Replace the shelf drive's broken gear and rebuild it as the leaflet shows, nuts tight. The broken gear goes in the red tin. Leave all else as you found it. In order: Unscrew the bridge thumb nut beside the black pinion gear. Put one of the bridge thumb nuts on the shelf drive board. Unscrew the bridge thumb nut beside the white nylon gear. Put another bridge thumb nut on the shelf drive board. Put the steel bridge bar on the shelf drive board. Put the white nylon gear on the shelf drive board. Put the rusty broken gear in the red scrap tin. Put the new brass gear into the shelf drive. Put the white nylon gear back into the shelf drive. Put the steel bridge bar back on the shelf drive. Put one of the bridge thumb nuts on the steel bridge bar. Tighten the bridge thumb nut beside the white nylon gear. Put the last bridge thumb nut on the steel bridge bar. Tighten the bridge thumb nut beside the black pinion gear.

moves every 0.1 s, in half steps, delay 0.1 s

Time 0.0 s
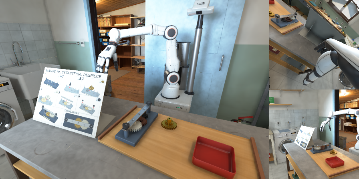C523 R453572502501600501457501410136t521485675i530648677m506649678r482650673l460647646e566505536

hold
R502496499
R502484499e500486500
R501470502e500468500
R501458502e500458500
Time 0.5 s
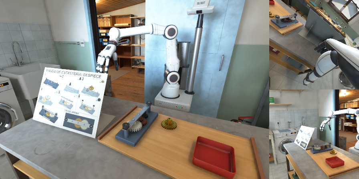C523 R454569502501600501457501410136t521485675i530648677m506649678r482650673l460647646e566504536

R502450499e500458500
R502448499e500458500
R500452500e500458500
R500458500e500458500
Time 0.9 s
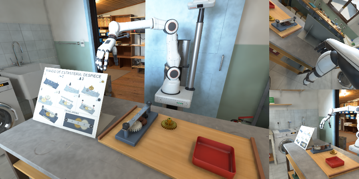C523 R453559502500600501457501410136t521485675i530648677m506649678r482650673l460647646e566495536

R502456499e500458500
R503460501e500460500
R503458501e500460500
R500460500e500460500
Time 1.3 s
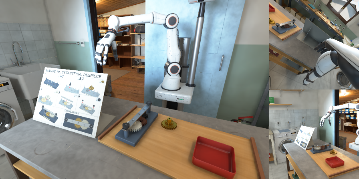C523 R454550502501600501457501410136t521485675i530648677m506649678r482650673l460647646e566486536

R500458500e500458500
R502464499e500458500
R503472501e500460500
R503486501e500476500
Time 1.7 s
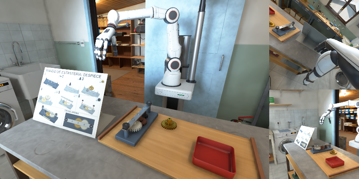C523 R453542502501600501457501410136t521485675i530648677m506649678r482650673l460647646e566476536

hold
hold
R500496500
hold
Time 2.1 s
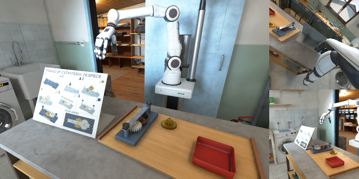C523 R454541502501600501457501410136t521485675i530648677m506649678r482650673l460647646e566473536

hold
hold
Ri501500500m501500500r500482502l500495503
Ri503500500m502500500r500445491l503462510
Ri503500500m503500500r502415454l509421491
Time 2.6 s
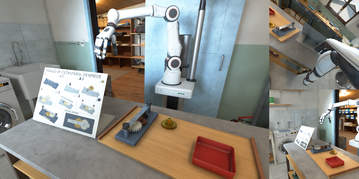C523 R453541502501600501457501410136t521485675i531648677m506649678r482637674l460643648e566473537

Rr504432429l510418449
Rr502471440l505453434
Rr501495473l500492456
Rl500504485
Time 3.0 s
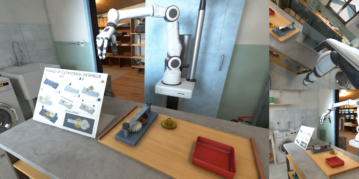C523 R453541502501600501457501410136t521484675i533648677m509649678r485557606l470553604e566473536

Rr501500497l500501495
Rr501500497l501500497 B505503498
Rr500500497 B515511495
Rr500500497l501500498 B528520490
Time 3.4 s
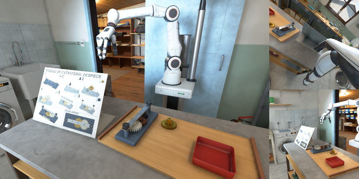C523 R453541502501600501457501410136t521484675i533648677m509649678r486557597l469556586e566473536

B538526487
Rr500501498 B543529485
R500500497 B543529485
Rr500500499 B538526486
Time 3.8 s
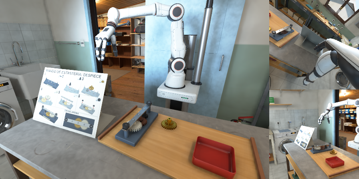C523 R455541486501600501453501412136t521484675i533648677m509649678r486557595l470556585e568473518

B529520489
Ri501500500 B516511494
hold
hold
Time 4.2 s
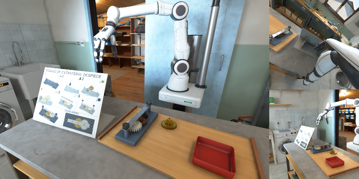C523 R455541476501600501451501413136t521484675i534648677m509649678r486557594l470556585e570473503

hold
hold
hold
hold
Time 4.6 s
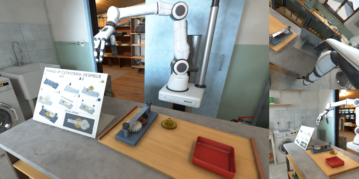C523 R455541478501600501451501413136t521484675i534648677m509649678r486557594l470556585e570473504

hold
R505486496t500505501i500492501m500494500
R513476490498500501500t500511501i500486501m500489500
R529480475498498501500t500512501i500487500m500488500
R545490457t500513500i500489500m500488500
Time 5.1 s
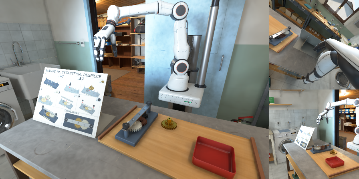C523 R456538477500600500451501413130t521490676i534639678m509643678r486557594l470556585e571473503

R560498440500496500500t500512500i500488500m500488500
R574500429500494500500t500512500i500488500m500488500
R582500420t500513500i500488500m500488500
R585500418500496500500t500512500i500488500m500488500
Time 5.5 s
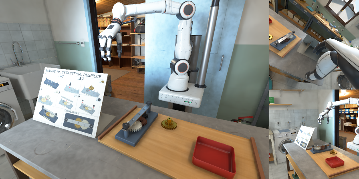C523 R468537464500600501453500411097t522506677i534623678m509627678r486557594l470556585e582473503

R584500419497494500500t500511500i500488500m500488500
R585502418497494500500t500510500i500488500m500488500
R585502418499494498500t500510500i500488500m500488500
R585502418499494498500t500509500i500495500m500488500
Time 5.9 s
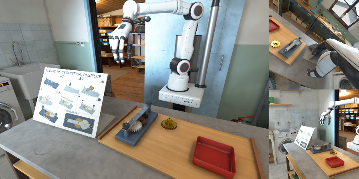C523 R484538448499600501456501410071t522519677i534609678m509613678r486557594l470556585e595474507

R583502417496494498500t500509500i500496500m500495500
R584502416496494498500t500503500m500496500
R579510423t500503500
R571524432497496500500t500502499i500498499m500497499r500500499l500500499
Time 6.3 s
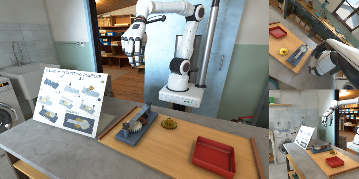C523 R503539430500600501460501408049t521531677i534601678m509601678r486557594l470556585e600476515

R558548444496496498500t500510498i499495499m500495498r500501496l500500497
R542568459498496497500t500501500i500499500m500499500r499500500l501500500
R523590477t500505500i500498500m500498500r500500499l500500499
R509602488t500496501i500503501m500503501r500500502l500500502
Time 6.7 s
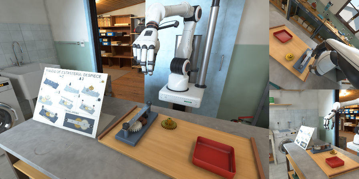C523 R518548415500600501463501407038t522537675i533596677m509597677r486557592l470556583e598476520

R500596497
R498588501
R497570502
R497556502
